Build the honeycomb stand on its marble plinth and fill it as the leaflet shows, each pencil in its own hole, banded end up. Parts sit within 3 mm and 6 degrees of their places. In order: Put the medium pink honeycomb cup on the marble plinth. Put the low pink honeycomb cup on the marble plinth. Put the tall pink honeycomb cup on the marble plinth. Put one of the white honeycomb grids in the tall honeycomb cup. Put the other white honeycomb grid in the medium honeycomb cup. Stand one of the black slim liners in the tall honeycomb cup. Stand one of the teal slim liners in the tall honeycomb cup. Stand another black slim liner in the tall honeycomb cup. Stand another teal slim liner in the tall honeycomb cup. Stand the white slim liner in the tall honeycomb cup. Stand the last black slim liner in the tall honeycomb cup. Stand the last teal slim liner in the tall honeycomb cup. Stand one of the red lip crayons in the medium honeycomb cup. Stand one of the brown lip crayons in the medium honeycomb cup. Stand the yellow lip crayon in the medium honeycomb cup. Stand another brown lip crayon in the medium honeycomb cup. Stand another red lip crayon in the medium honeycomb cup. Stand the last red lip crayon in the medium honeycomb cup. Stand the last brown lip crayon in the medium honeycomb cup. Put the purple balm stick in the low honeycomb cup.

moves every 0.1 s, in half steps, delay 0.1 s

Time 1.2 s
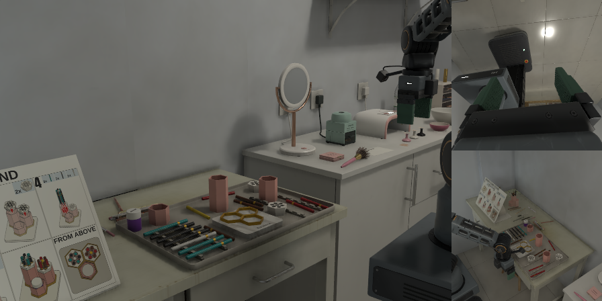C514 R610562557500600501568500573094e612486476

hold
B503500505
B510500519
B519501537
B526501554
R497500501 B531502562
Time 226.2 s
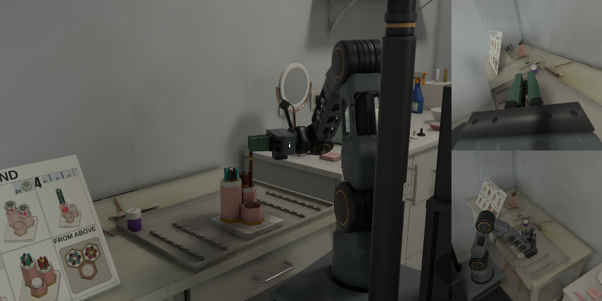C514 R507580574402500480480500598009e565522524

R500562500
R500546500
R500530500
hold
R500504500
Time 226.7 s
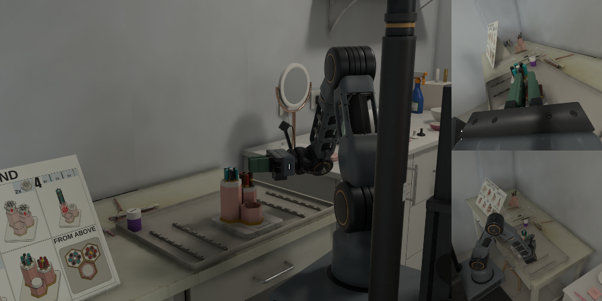C514 R507595574402500479479501598009e563526535

hold
hold
R500500500498500499511
hold
hold
hold
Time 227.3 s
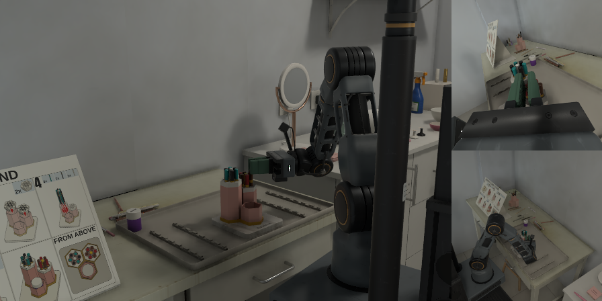C514 R507595574402501479480501598009e563526535

hold
hold
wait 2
R512492504500500500536
R519484508501500498500
R502474510503502490500
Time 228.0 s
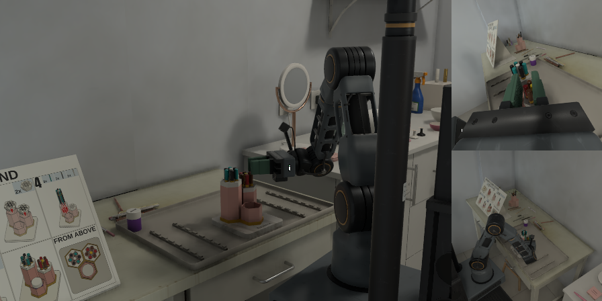C514 R508594574402501479479502598020e564526535

R473468508504502480500
R451464503504502471500
R436468500505502464500
R421470494507502461500
R410474491507502461500
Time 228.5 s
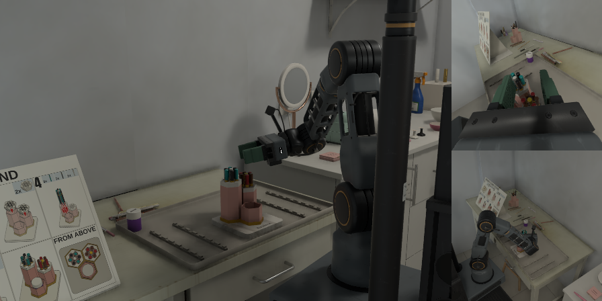C514 R498586576405525481481502598055e563521519

R402480489507502461500
R397486486506502460500
R393490484506502463500
R392498481506504463500
R390506480506504463500
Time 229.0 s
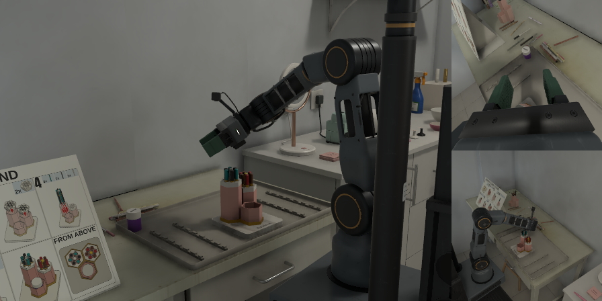C514 R471581572419557485484502599056e557521517

R393512479506502463500
R393524479506502463500
R398534479506502463500
R404544481507502461500
R415554482507502461500
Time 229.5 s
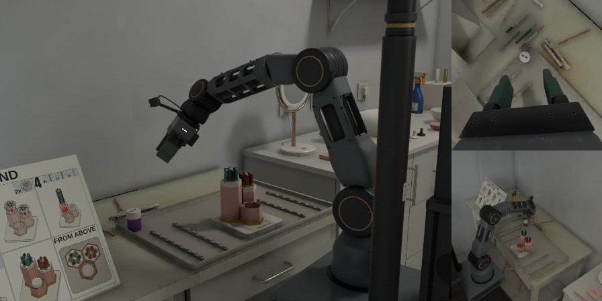C514 R445585567440580490486502599056e542527523

R427568484506502463500
R441578487506502463500
R457588491506502467500
R473592495505502473500
R488578496502502483500
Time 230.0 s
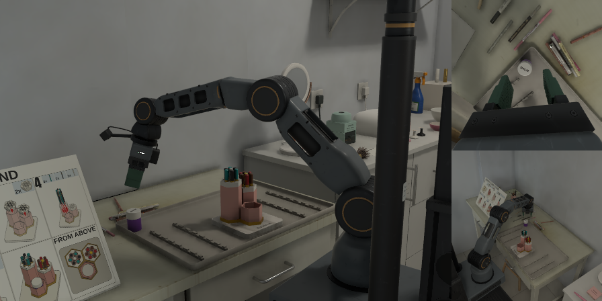C514 R427607562473596496488501599056e514546529

R496556498
R500528500
R500508500500500500500
hold
hold
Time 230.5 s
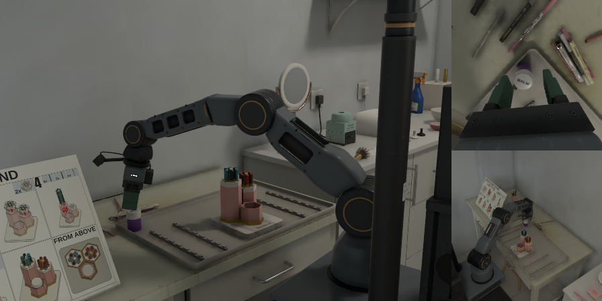C514 R426617562479598497489501599056e512549530

R502494501500506500500
R503490499500514500500
R505484496500524500500
R507484495500530500500
R511486492500534500500
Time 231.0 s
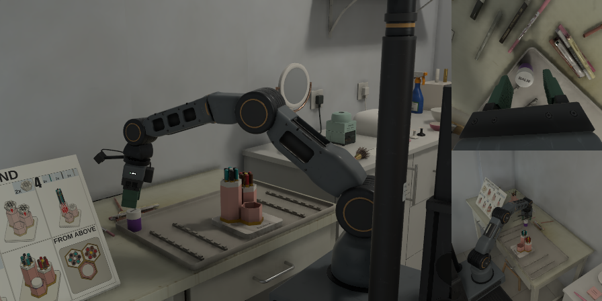C514 R426615562478598499499501600056e513548529

R512490490500536500500
R512494490500538500500
R512498490500536500500
R510504494500534500500
R506508497500530500500
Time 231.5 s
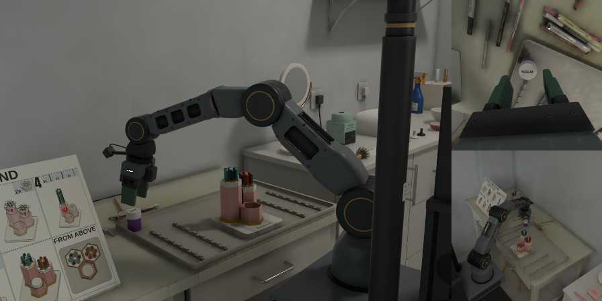C514 R429612559479598506532501595056e516543526

R504518497501518498500
R504524497500508500500
R500518500500504500500
hold
R500500500
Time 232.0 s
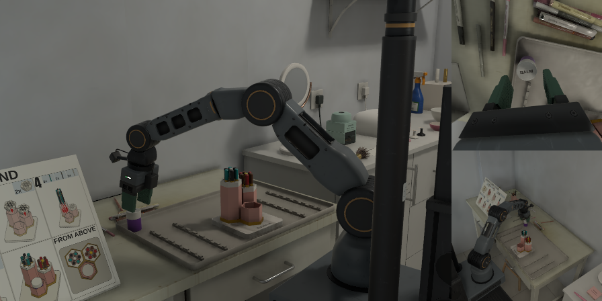C514 R430616559481598509546501589056e516543525

hold
R500502500
R500514500
R500526500
R500528500
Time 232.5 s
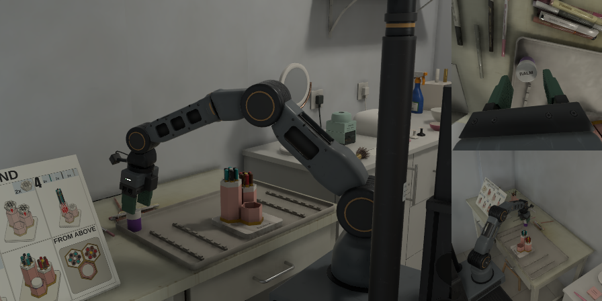C514 R430619559481598509546501589056e515544525

R500522500
R500512500
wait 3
R500500500500500500492
hold
hold
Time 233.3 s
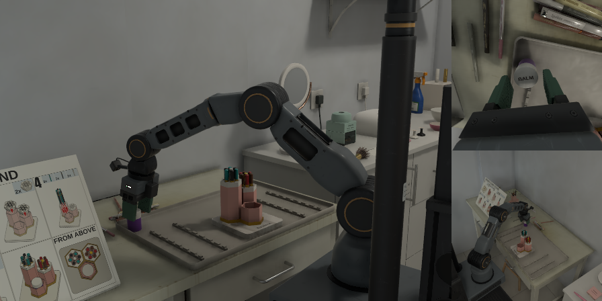C514 R430622559481598509546501589056e514545525

hold
R502500501500500500492
R502500501500500500492
R500500500500500500492
R500500500500500500492
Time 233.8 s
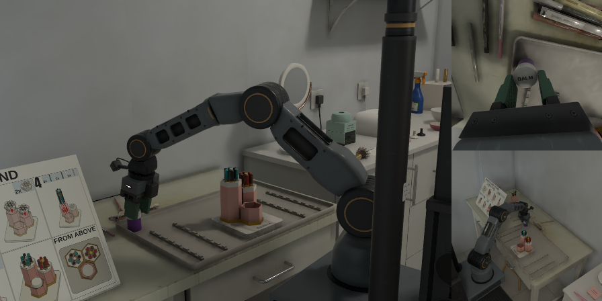C514 R430622559481598509546501589037e514545525

hold
hold
R501490498500500500492
R503470499
R520452497500504500500
R545442492500510500500
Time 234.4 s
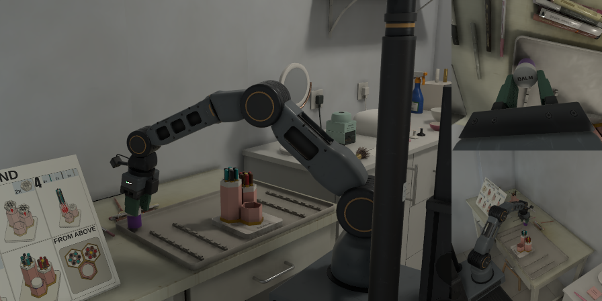C514 R431618559481598510547501588037e515544525

R570438487500512500500
R586438487500512500500
R598442486498512499500
R601446486499510497500
R601450486501510498500
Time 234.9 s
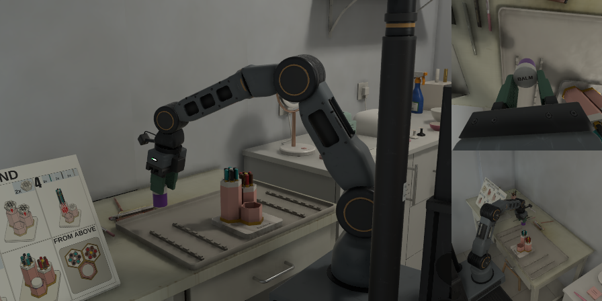C514 R452603556481598511556501583037e533529519

R602452487500510500500
R606456488498510499500
R608460489499508497500
R608464489501508498500
R608468492501510498500
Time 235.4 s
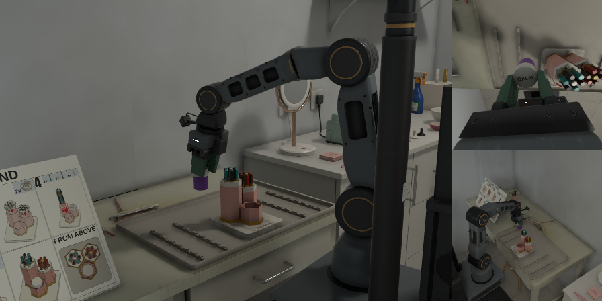C514 R482590552482598513563501578037e563520506

R610478497498512499500
R612490503498514499500
R597508509501514498500
R575528517501512498500
R542550527499510497500
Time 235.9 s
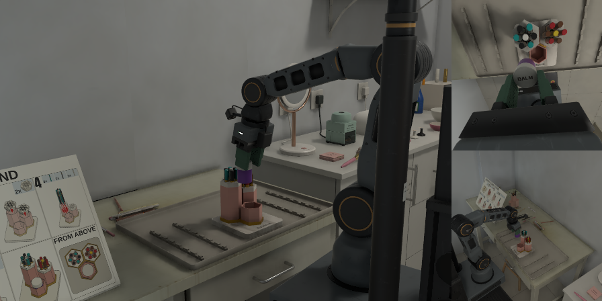C514 R507589553484598515571501571037e579521495

R513568534501510498500
R497570530501508498500
R495556518
R497534505
R499516502
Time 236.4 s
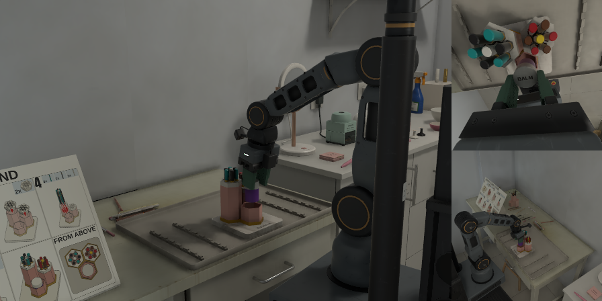C514 R509605559486598516575500566037e572520499

hold
R500500500
hold
R500504500
R498510499
R498520499498500499500
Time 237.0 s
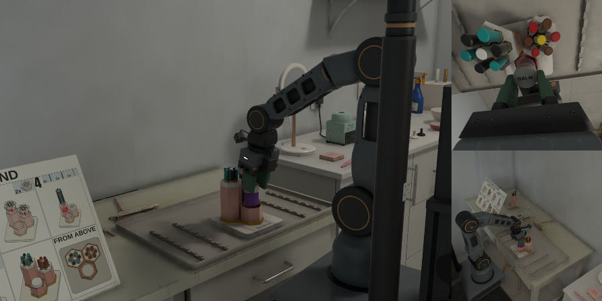C514 R509606559486598516575500566037e572520499

R500530500
R502536501
R500536500
R501532498
R501526498
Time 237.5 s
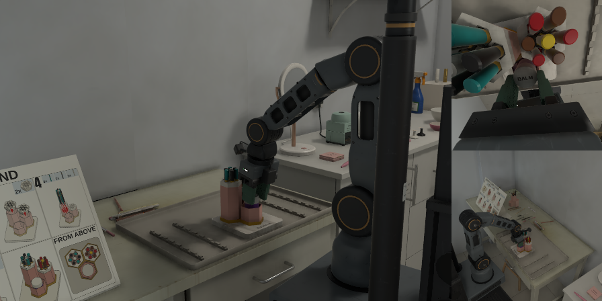C514 R509615559486598515575500566037e568520503

R500516500
hold
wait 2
R500500500500500500511
hold
hold
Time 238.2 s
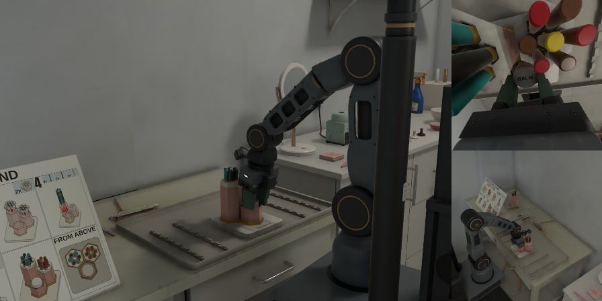C514 R509617559486598515575500566037e567520504

hold
hold
hold
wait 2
R501480498
R501454498
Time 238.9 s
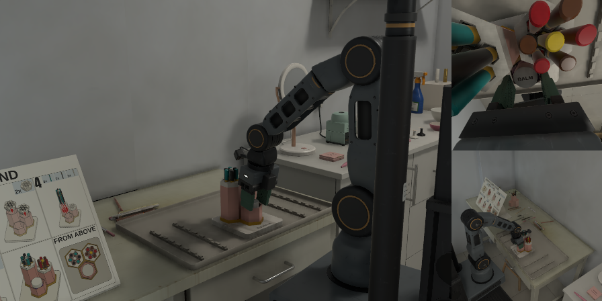C514 R509616559486598515575500566048e568520504

R499426502496500498500
R493408510494500494500
R483400518493500492500
R476396528491500491500
R470396534490500493500
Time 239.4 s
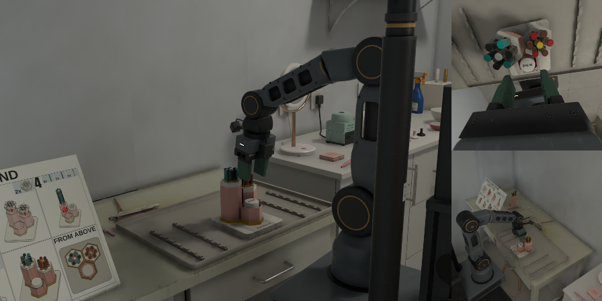C514 R507595561490599511575500566048e571520500

R470400536490500493500
R471410532490500490500
R472420531490500490500
R482450520492500494500
R493478510494500494500
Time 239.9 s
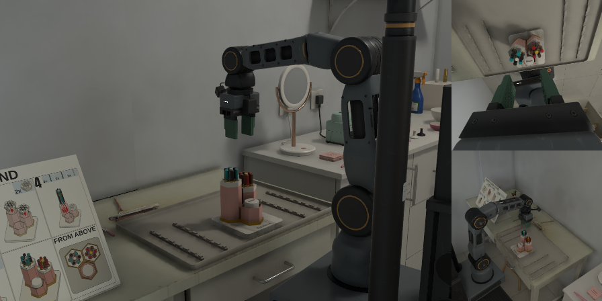C514 R500570570498600502575501566048e561520510

hold
hold
hold
hold
hold
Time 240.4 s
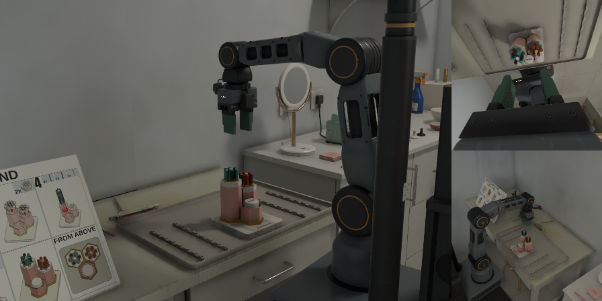C514 R499570570499600500575500566048e560520511

hold
hold
hold
hold
hold
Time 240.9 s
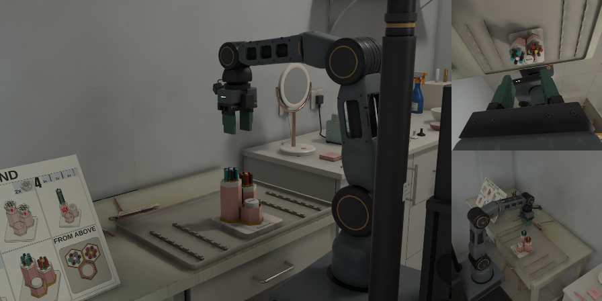C514 R499570570499600500575500566048e560520511

done
